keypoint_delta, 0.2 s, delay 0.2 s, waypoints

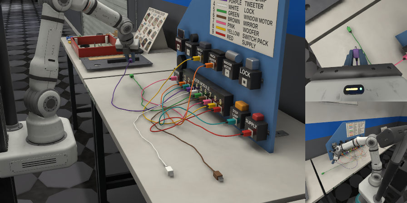R -114 465 1896, 9 85 51, 98 0 -18, 17. Base. Camera 604, 0 34 94, 100 1 0

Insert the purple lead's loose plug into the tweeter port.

R544466439554501489516501483 B500500500
